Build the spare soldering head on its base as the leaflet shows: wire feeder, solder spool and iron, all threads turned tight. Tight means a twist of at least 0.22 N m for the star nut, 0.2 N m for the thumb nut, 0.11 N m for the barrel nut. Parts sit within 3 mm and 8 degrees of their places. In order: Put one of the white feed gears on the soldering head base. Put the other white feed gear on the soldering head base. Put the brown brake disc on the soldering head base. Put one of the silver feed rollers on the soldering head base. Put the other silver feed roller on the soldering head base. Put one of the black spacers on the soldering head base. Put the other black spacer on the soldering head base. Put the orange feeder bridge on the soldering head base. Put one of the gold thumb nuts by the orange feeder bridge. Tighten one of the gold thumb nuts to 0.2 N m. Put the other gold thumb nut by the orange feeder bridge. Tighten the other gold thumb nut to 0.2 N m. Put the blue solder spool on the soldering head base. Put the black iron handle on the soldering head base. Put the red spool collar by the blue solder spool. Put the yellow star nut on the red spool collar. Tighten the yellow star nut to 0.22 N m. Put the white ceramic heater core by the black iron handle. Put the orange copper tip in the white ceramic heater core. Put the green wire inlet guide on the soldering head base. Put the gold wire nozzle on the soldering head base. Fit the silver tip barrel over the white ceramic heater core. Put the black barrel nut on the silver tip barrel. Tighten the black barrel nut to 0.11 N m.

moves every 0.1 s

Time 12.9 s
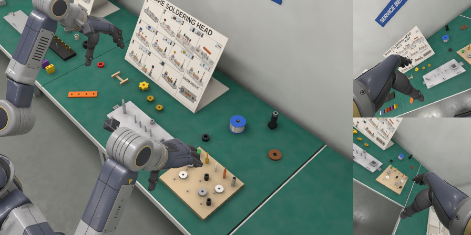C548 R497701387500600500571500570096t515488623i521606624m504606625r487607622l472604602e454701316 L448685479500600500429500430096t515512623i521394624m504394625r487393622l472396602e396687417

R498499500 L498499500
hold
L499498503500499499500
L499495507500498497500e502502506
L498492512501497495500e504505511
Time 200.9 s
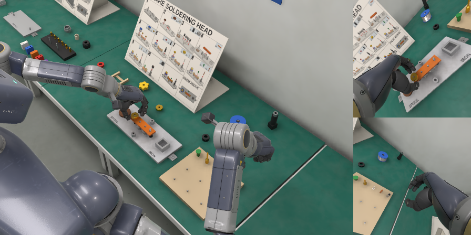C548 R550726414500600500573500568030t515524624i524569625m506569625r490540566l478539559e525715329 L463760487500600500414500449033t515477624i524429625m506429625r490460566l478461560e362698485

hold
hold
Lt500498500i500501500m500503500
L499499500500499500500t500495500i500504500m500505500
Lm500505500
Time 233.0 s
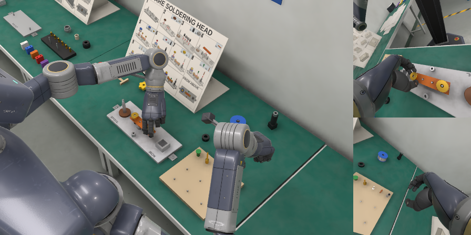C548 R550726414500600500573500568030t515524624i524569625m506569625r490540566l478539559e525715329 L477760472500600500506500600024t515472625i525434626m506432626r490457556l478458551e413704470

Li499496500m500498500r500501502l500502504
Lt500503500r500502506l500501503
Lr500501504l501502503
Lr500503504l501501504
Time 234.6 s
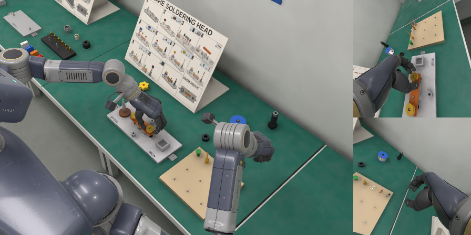C548 R550726414500600500573500568030t515524624i524569625m506569625r490540566l478539559e525715328 L477760472500600500402500521031t515476625i524430626m506430626r490460566l478461559e375703485

L499499500500466500500
L499500499500466500500
L499500498500466500500
L499499499500463500500
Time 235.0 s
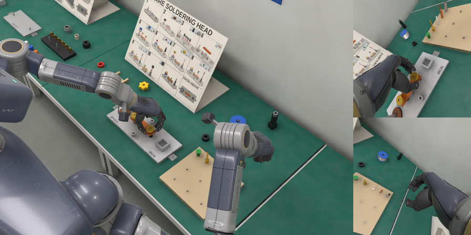C548 R550726414500600500573500568030t515524624i524569625m506569625r490540566l478539559e525715328 L477760472499600500405499470031t515476625i524430626m506430626r490460566l478461559e377695485

L499499501500458499500
L499499501500453499500e536503492
L499499500500449500500
L499499500500447501500
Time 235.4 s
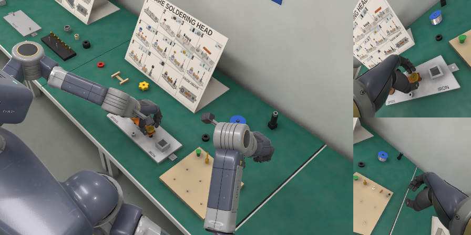C548 R550726414500600500573500568030t515524624i524569625m506569625r490540566l478539559e525715329 L477760472501600500447500415031t515476625i524430626m506430626r490460566l478461559e391697482

L499500499500446501500e550508478
L499501499500446501500
L499499499500447501500e544509472
L497501499500447501500e541499471
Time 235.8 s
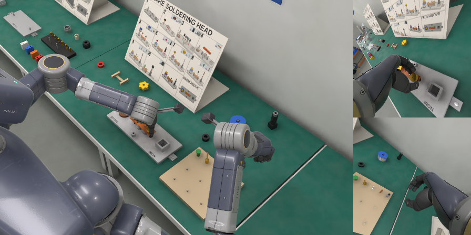C548 R550726414500600500573500568030t515524624i524569625m506569625r490540566l478539559e525715329 L478759472501600500526500403031t515476625i524430626m506430626r490460566l478461559e411701472

L497500499500446501500e537496470
L498499499500453501500
L498500498500475500500
L498500499500493500500
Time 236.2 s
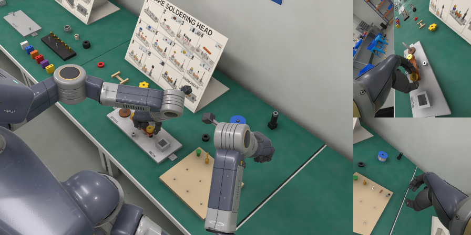C548 R550726414500600500573500568030t515524624i524569625m506569625r490540566l478539559e525715329 L477760472500600501578501438031t515476625i524430626m506430626r490460566l478461559e422701462

hold
hold
Lt500494500i500505500m500505500
hold
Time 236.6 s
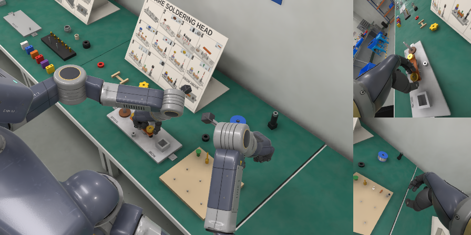C548 R550726414500600500573500568030t515524624i524569625m506569625r490540566l478539559e525715329 L477760472500600501579501438029t515476625i524431626m506431626r490460566l478461559e423701462

Lt500494500i500506500m500506500
Lt500499500i500506500m500506500
Li500506500m500506500
Lt500495498i500502499m500502499
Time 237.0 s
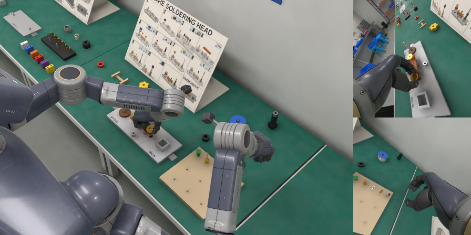C548 R550726414500600500573500568030t515524624i524569625m506569625r490540566l478539559e525715329 L477760472499600501579501438021t515473625i524437626m506437626r490460566l478461559e423701462

Lt501486496i499503498m500503497r500500498l501499499
Lt502480494i499505497m500506496r500500497l501499497
L499499500t502480494i499508497m499508496
L498499501500503500500r500500497
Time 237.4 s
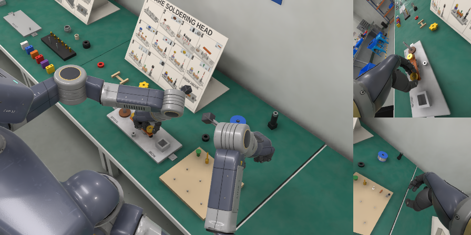C548 R550726414500600500573500568030t515524624i524569625m506569625r490540566l478539559e525715329 L477760472499600500579501438018t514470624i524437625m506436625r490460563l479460557e423701462

L498499501500522499500r500500497l501500498e488493513
L498498501500543499500m500508497l500500498
L498498501500552500500t502483495i498507498r500500497l500500498e470488527
L499499501500553500500l500500498e467484526
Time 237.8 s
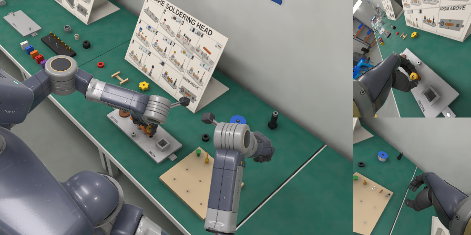C548 R550726414500600500573500568030t515524624i524569625m506569625r490540566l478539559e525715329 L477760472500600500535500406017t516470624i524438625m506437625r490460560l479460555e414698471

L499499501500553500500r500499497l500499498
L499499501500554500500e456490525
L499499501500554499500e453489522
L499499501500553499500t500482494r500499498l500499498
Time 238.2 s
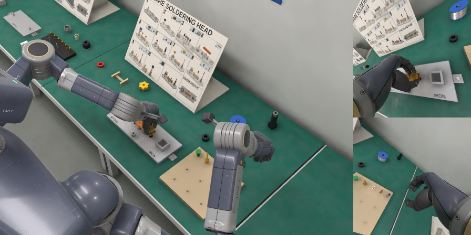C548 R550726414500600500573500568030t515524624i524569625m506569625r490540566l478539559e525714329 L477760472500600500455500411017t516470624i524438625m506438625r490459558l478459553e395692481

L499499500500549499500e457497513
L499499500500545499500e466492508
L499499500500541499500t498482495m500506498r499498499
L499499500499535499500e480496503
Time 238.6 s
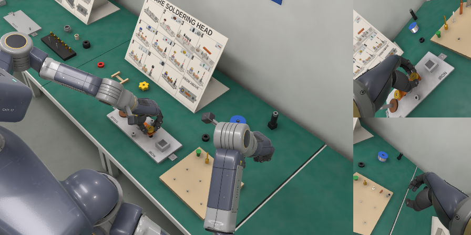C548 R550726414500600500573500568030t515524624i524569625m506569625r490540566l478539559e525714328 L477760472499600500408499460017t517470624i524437625m506438625r490458556l478458551e380689485

L499499500499532499500
L499499501500531499500
L500499501500532499500
L500499501500532499500
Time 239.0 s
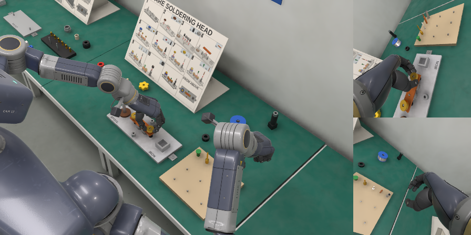C548 R550726414500600500573500568030t515524624i524569625m506569625r490540566l478539559e525715329 L477760472500600500400500508017t515470625i524437625m506437625r490457556l478458551e375694485

L500499501500533499500e506536497
L500498500500538500500e518544492
L500499500500544500500
L500500500500549500500
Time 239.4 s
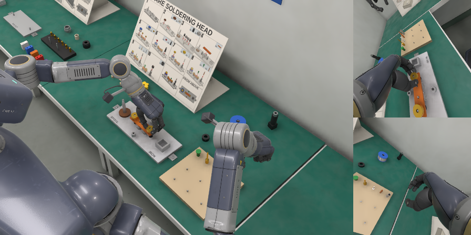C548 R550726414500600500573500568030t515524624i524569625m506569625r490540566l478539559e525715329 L477760472500600500421500562017t516469624i524437625m506437625r490457556l478458551e382709483

L499499500500552500500
L499499500500552500500
L499500499500549501500t498484495i499509498m500508497e564481473
L499499499500540501500
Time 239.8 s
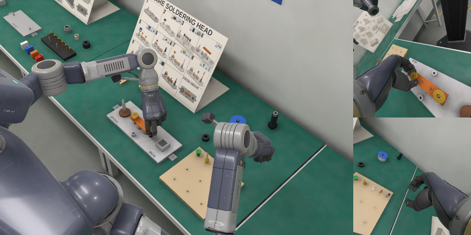C548 R550726414500600500573500568030t515524624i524569625m506569625r490540566l478539559e525715329 L477760472500600500487500599017t515469624i524436625m506437625r490457556l478458551e406706475

L499499499500521500500
hold
L498499499
hold
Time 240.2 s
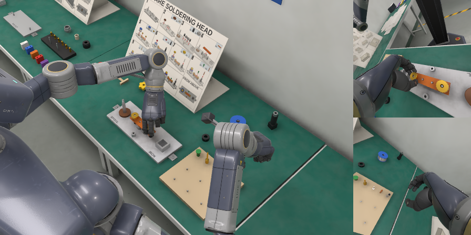C548 R550726414500600500573500568030t515524624i524569625m506569625r490540566l478539559e525715329 L477760472500600499506501600017t515469624i525437626m506437625r490457556l478458551e413704470

Lt499490497i499505498m500505498
Lt500498500i500501500m500501500
Lt500501500i500499500m500499500
Lt500502500i500497500m500497500
Lt500503500i500496500m500496500
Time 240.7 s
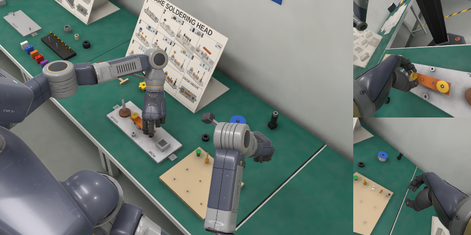C548 R550726414500600500573500568030t515524624i524569625m506569625r490540566l478539559e525715328 L477760472500600499505501600021t515471625i525435626m506435626r490457556l478458551e413704470

Lt500506500i500494500m500494500r500501501l500501501
Lt500505500i499496500m500496500r500501502
Lt500503500r500502506l501502505
Lr500501504l501501504
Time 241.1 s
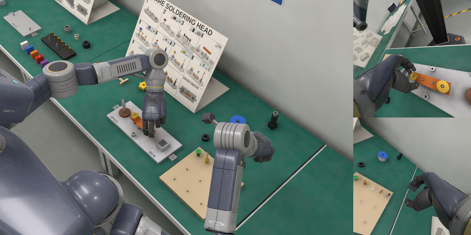C548 R550726414500600500573500568030t515524624i524569625m506569625r490540566l478539559e525715328 L477760472500600499506501600031t515477625i524430626m506430626r490458558l478460553e413704470

Lr501502504l501502504
Lr500501505l501501503
hold
L498500499500492500500r500499503
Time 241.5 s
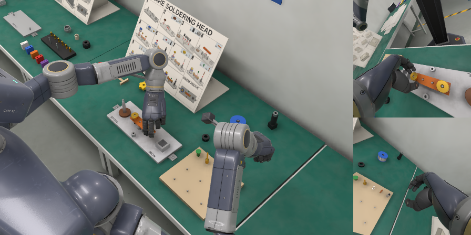C548 R550726414500600500573500568030t515524624i524569625m506569625r490540566l478539559e525715329 L477760472500600499505501600031t515477625i524430626m506430626r490460564l479461557e413704470

L498500500500474500500r500500502l500500502
L498499500500458500500r500500501e450511527
L498498500500450500500
L498498499500448499500e444508519
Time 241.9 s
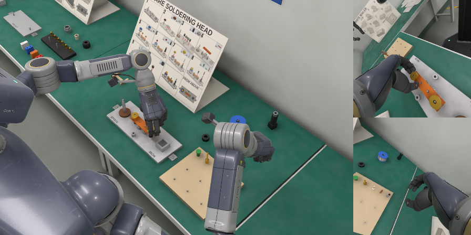C548 R550726414500600500573500568030t515524624i524569625m506569625r490540566l478539559e525715329 L477760472499600500451499587031t515477625i524430626m506430626r490460566l479462559e394708480

L499498499500450499500
L499499498499453499500e462494509
L499500498499458499500
L499500499500462499500t501498499
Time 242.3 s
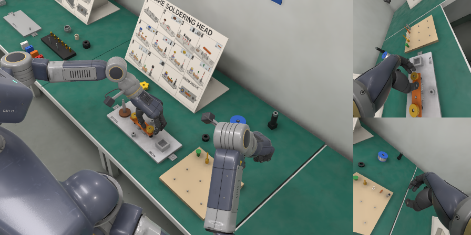C548 R550726414500600500573500568030t515524624i524569625m506569625r490540566l478539559e525715328 L477760472500600500406500534032t515477625i524430626m506430626r490460566l479462559e376706484

L499499499500465500500
L498499499500466500500e498484502
L499500499500465500500
L499500499500465500500
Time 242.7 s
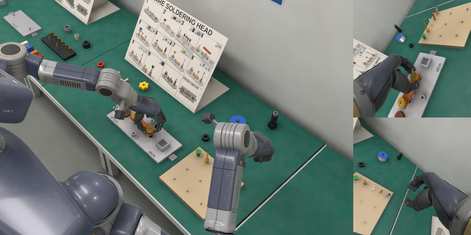C548 R550726414500600500573500568030t515524624i524569625m506569625r490540566l478539559e525715329 L477760472500600500402500481030t515476624i524430626m506430626r490460566l479462559e375699485

L499499500500462500500
L500499500500457499500
L500499500500453499500e536504492
L499499500500450500500
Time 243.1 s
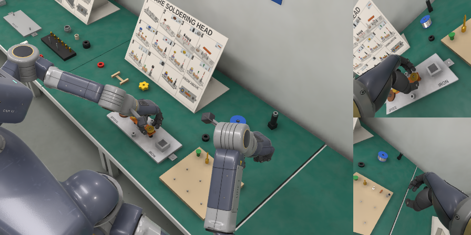C548 R550726414500600500573500568030t515524624i524569625m506569625r490540566l478539559e525715329 L477760472501600500433500426030t515476624i524430626m506430626r490460566l479462559e386699483

L499500500500447501500e550505482
L499500499500446501500
L499499499500447501500e548507474
L498500499500447501500
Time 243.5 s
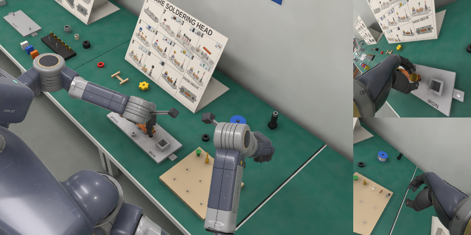C548 R550726414500600500573500568030t515524624i524569625m506569625r490540566l478539559e525715329 L478760472501600500507500400030t515476624i524430626m506430626r490460566l479462559e407702475

L497501499500446501500e540499471
L497502499499446501500e537486471
L499499499500455501500t500501500m501500500
L499498499500477500500
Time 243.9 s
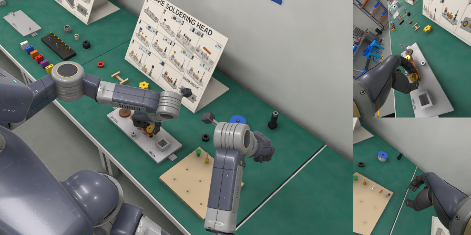C548 R550726414500600500573500568030t515524624i524569625m506569625r490540566l478539559e525714329 L477760472500600501575501434030t515476624i524430626m506430626r490460566l479462559e422700463

L498500499500494500500e503499496
hold
hold
Lt500496500i500505500m500505500
